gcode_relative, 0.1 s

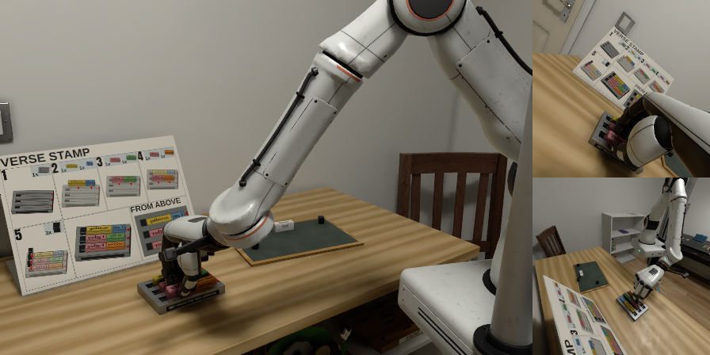R 382 551 48, 28 8 -96, 90 34 29, 13, tips 21 50 176, 34 84 178, 9 84 177, -14 61 80, -31 59 73. Camera -533 620 548, 92 -24 -29, -25 -97 2

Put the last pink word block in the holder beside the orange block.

G91 G1 X1.2 Y0.0 Z-0.7 A-0.5 B1.8 C0.0 S0.3
